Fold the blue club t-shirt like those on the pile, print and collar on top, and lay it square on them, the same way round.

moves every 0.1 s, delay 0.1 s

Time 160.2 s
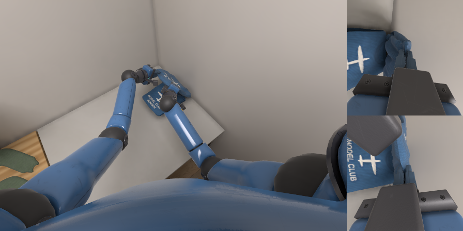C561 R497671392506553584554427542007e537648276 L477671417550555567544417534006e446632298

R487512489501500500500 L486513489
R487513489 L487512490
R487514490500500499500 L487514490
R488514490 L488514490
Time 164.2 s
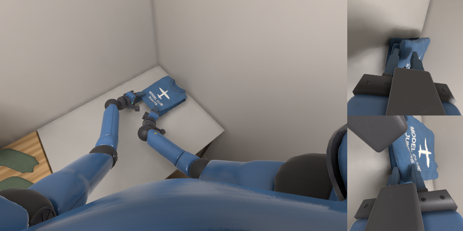C561 R472700372508550586551424540030e526646274 L451700398551553568543416534030e436641285

R496498494500500500506 L495498495500500500505
R495497492 L493497494
R494496490500500500505 L491496494500500500505
R493495488 L490495492
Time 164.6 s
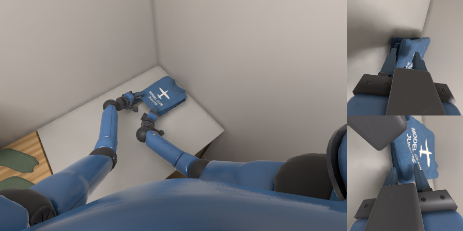C561 R470699370508550586551424540041e526646273 L449699396550553568543416534041e436642282

R491494486 L488494490
R488490482 L481489487499502499500
R484485477500499501504 L475484484498504499504
R484484476500499502500 L475484484498504499500
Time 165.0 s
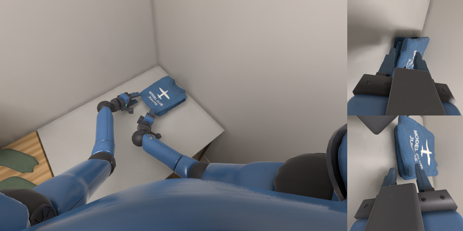C561 R466696363508550586551424540046e526647270 L443696392552554567543416534046e434644278

R486486479500499502500 L478485486498503499500
R488488483 L480487488498503499500
R491491486500499501504 L483489490498503500504
R495495492 L486491493499502500500
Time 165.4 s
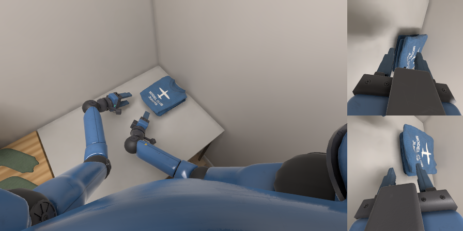C561 R459690354505550586552425541050e526648267 L432690385556555562544417534050e430644276

L490493494
L494496496499501499500
hold
L500499501500500500500
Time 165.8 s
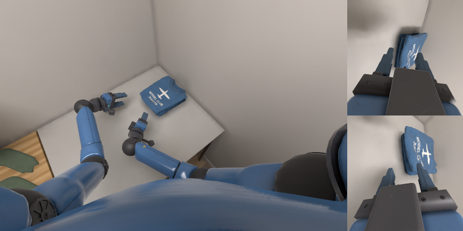C561 R458688352505550586552425541054e526648266 L428687382557556560544417535054e428644276

hold
R501499500 L500500499
R507497499499500501500 L499498497499500501500
R514495499497500503500 L497495494499500502500
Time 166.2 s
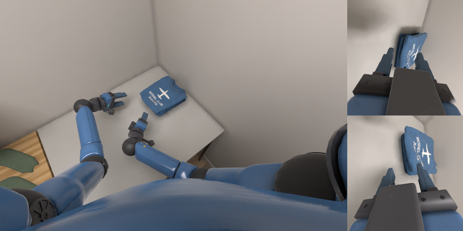C561 R458688352504550586552425541054e526648266 L428687382557556560544417535054e428644276

R520494499496499504500 L496493492499500502500
R524493498496498504500 L495493491498500503500
R528491497495498505500 L495493491498500503500
R531489497494499506500 L494493490498500503500
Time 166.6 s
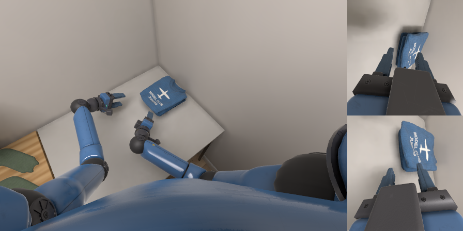C561 R466686351500555583555430546054e535650263 L426684379555559559547420537054e429645273

R536488497493499506500 L493492489497500503500
R540488498493498507500 L492491489497500504500
R542492505492497507500 L493490488497500504500
R543495512492497507500 L493490487497500503500
